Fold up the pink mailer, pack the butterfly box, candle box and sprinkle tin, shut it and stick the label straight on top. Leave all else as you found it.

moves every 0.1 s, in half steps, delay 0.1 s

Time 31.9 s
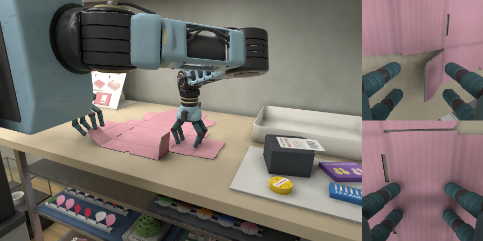C519 R504591449500600500590500457050t519467631i519533631m481533631r481467631e531511382 L414584462546586479578450464050t518533631i519467631m481467631r481534631e317518456

R472506499 L474500503 B504489500
R474506501 L476500501 B503490500
R478506500t499500500r500502500 L480498500 B503492500
R482506498 L482498500 B502494500
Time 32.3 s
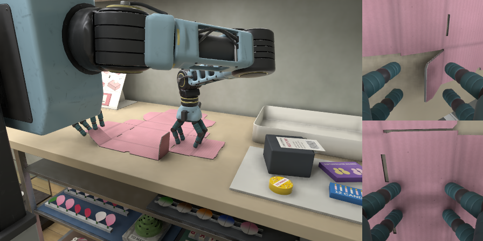C519 R504591449500600500590500457050t519467631i519533631m481533631r481467631e535512384 L414585462546586479578450464050t518533631i519467631m481467631r481534631e318516452

R484506498 L486500500 B502495500
R488506499i500499500 L488500501 B501496500
R492506497t500499500
hold
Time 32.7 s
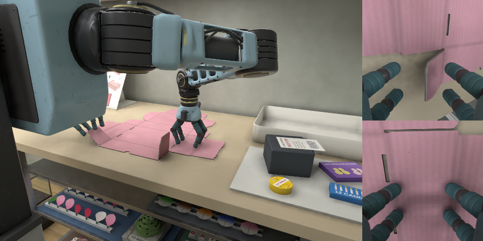C519 R504591450500600500590500457050t518468631i519534631m481534631r481467631e537512385 L414585462546586479578450464050t518533631i519467631m481467631r481534631e319515451

hold
hold
Rr500500501
Rt501498500m500499500
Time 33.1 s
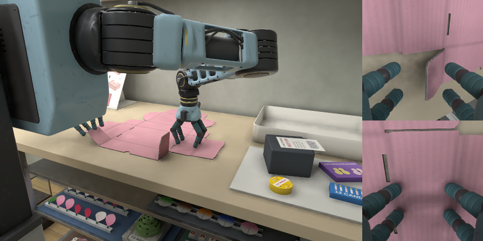C519 R503591450500600500590500457049t518468631i519533631m481534631r481468631e537512385 L413584462546586479579450464050t518533631i519467631m481467631r481534631e319515450

Rt501497500
hold
Rm500498500r500499501
Rt499500500
Rt499501500m500497500r500498500
R498508496500498500500
Rt500501500
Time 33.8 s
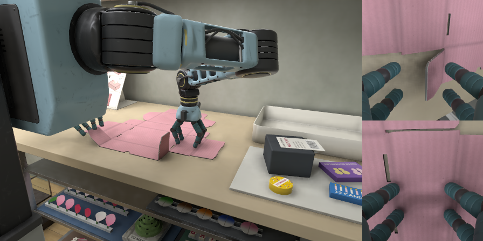C519 R503591450500600500590500457051t518466631i519533631m481535631r481468631e537512385 L413584462546586479579450464050t518533631i519467631m481467631r481534631e319515450

R500500498500500500500r500498500
Rm500496499 L511508493
Rt500501500 L524516484
Rm500497500r500498501 L539516476
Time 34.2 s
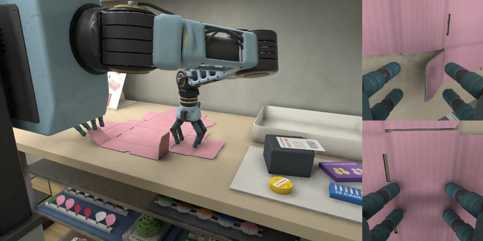C519 R503591449500600500590500457051t518466631i519533631m481532631r481467631e537512385 L414585461546586479579450464050t518533631i519467631m481467631r481534631e319515451

Rm500501500 L545506475
Rr500499500 L543484477
L538460480
L545444477
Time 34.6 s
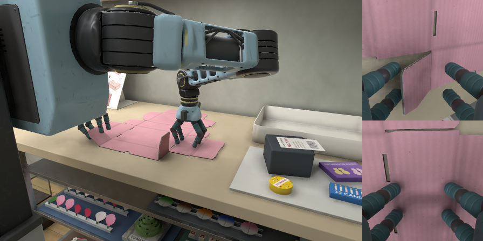C519 R503591449500600500590500457050t519467631i519533631m481532631r481466631e537512385 L421585457545587479579450464050t518533631i519467631m481467631r481534631e323519454

L558438470
L572452464498498496500
Rr500501500 L583470459495498489500
L581498461490500481500
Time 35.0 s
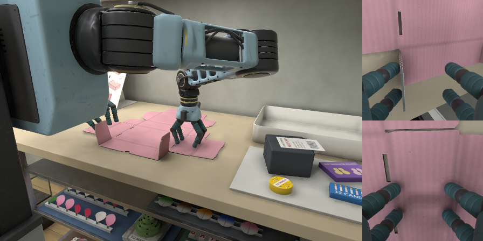C519 R503591449500600500590500457049t519467631i519533631m481532631r481466631e537512385 L430577454546586479579450464051t518533631i519466631m481466631r481534631e329520459

L574522464487500472500i500501500
L558542470485500468500
L541554478487500468500
Rr500499500 L522546486490500477500e499526490
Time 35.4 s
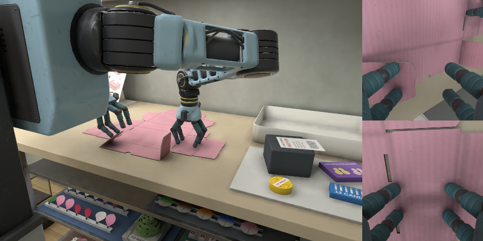C519 R504591449500600500590500457050t519467631i519533631m481532631r481467631e537512385 L444580447558577473570436469051t518533631i519466631m481467631r481534631e336526461

Ri500501500 L509526493e498510496
L502486498500498500500
L501450506505498511500i500501501
L502418522510500519500
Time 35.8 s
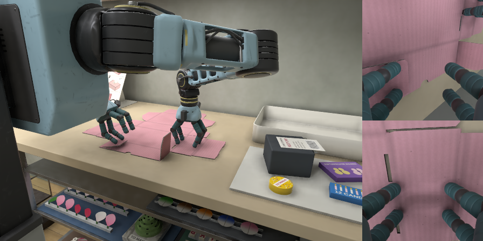C519 R503591449500600500590500457050t519467631i519533631m481532631r481467631e537512385 L446582446563572471566431471050t518533631i519467631m481467631r481534631e336529460

L497402544514500524500i500500501
L487424581512500521500i500499500
L475462620508500517500
L466494647505500513500
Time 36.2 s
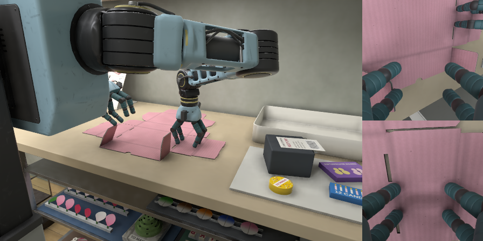C519 R503591449500600500590500457050t519467631i519533631m481532631r481467631e537512385 L445569455554581476574441467050t518533631i519467632m481467631r481534631e339522464

L461510659505500511500
L458516660505500509500
Rt500499500 L460520661505500509500
L471536654505500507500
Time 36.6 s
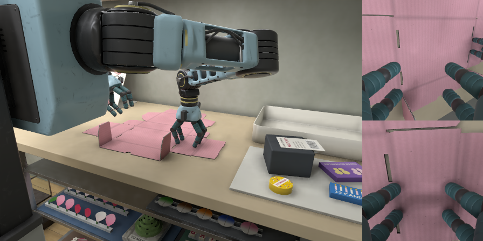C519 R503591449500600500590500457050t519467631i519533631m481532631r481467631e537512385 L438571482549584477577446465050t518533631i519467632m481467631r481534631e340520465

L486558643503500506500
Ri500500501r500501500 L499570617
L507568587
L507548551
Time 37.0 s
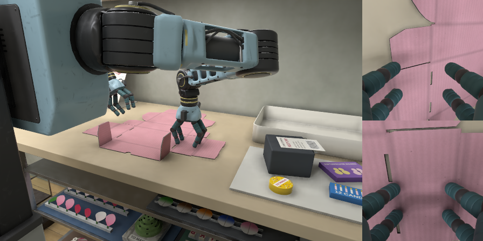C519 R503591450500600500590500457051t519467631i519534631m481532631r481467631e537512385 L436580505546586477578449465050t518533631i519467632m481467631r481534631e350523469

L503526525
hold
hold
hold
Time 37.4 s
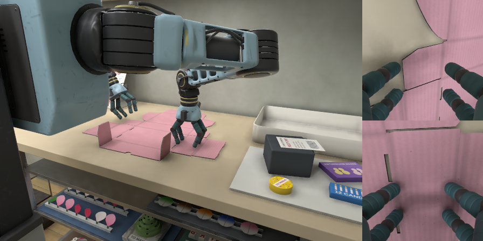C519 R503591450500600500590500457050t519467631i519533632m481532631r481467631e537512385 L437584510546586478578449465050t518533631i519467632m481467631r481534631e357525469

Ri500499499
hold
hold
Rr500499500
hold
Ri500501500
Rt500501500
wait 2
L503514488502498500500
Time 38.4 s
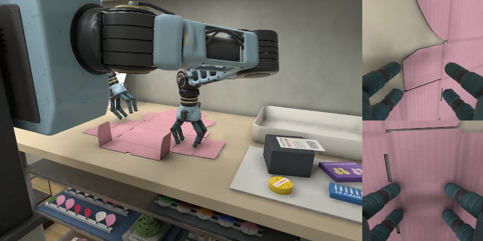C519 R503591450500600500590500457050t519467631i519533631m481532631r481467631e537512385 L437584510546586479579449464050t518533631i519467632m481467631r481534631e357525469

L506526481502496500500
L508528479
L510516485
L511504489
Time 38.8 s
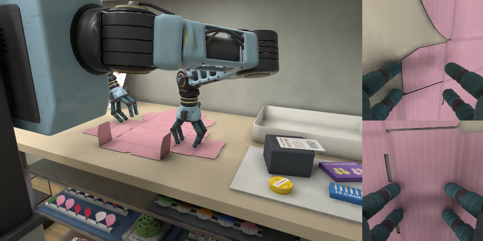C519 R503591449500600500590500457050t519467631i519533631m481532631r481467631e537512385 L438588508546587480579450465050t518533631i519467631m481467631r481534631e356526469

L513496491
L515486492i500499500
L515472492
L517452490e503480506
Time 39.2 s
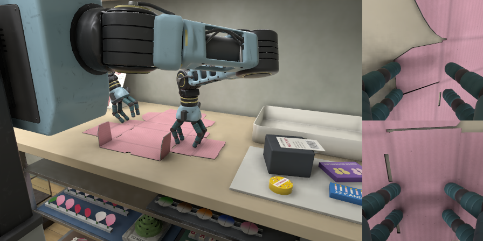C519 R503591449500600500590500457050t518467631i519533631m481532631r481467631e537512385 L440587507546587480579450465050t518533631i519467631m481467631r481534631e357527469

Rt500499501 L521438488e505472509
L532432483
L538438482
L515468490
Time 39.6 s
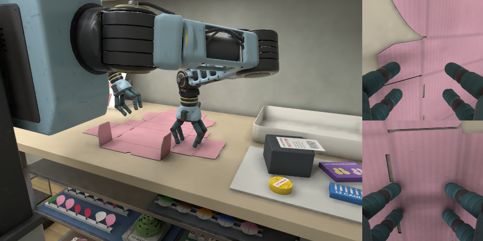C519 R503591449500600500590500457049t519468631i519533631m481532631r481467631e537512385 L444577505546587480579450465051t518533631i519466631m481467631r481534631e357523470

L481504506
L454536519
L443554522
L458564516
